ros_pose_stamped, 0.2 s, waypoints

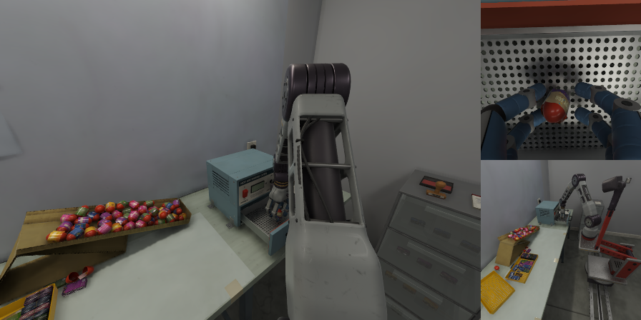R 696 -391 66, -1 0 -100, 0 100 0, 35, tips 19 -26 146, 18 25 146, -18 26 147, -18 -26 146. Base. Camera 309 133 592, 72 -57 -38, -62 -78 0
pose: {position: {x: 0.6957, y: -0.3914, z: 0.0655}, orientation: {x: -0.001, y: -1.000, z: -0.001, w: 0.003}}
gripper: {position: 0.0349}
thumb: {thumb_x: 0.0186, thumb_y: -0.0256, thumb_z: 0.1461}
index: {index_x: 0.0184, index_y: 0.0252, index_z: 0.1461}
middle: {middle_x: -0.0184, middle_y: 0.0259, middle_z: 0.1467}
ring: {ring_x: -0.0184, ring_y: -0.0257, ring_z: 0.1464}
base: {forward: 0.0000, left: 0.0000, turn_left: 0.000}

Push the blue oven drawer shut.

pose: {position: {x: 0.6957, y: -0.3914, z: 0.0780}, orientation: {x: -0.001, y: -1.000, z: -0.003, w: 0.006}}
gripper: {position: 0.0439}
thumb: {thumb_x: 0.0186, thumb_y: -0.0311, thumb_z: 0.1466}
index: {index_x: 0.0184, index_y: 0.0312, index_z: 0.1466}
middle: {middle_x: -0.0184, middle_y: 0.0308, middle_z: 0.1467}
ring: {ring_x: -0.0184, ring_y: -0.0312, ring_z: 0.1464}
base: {forward: 0.0001, left: -0.0005, turn_left: 0.000}
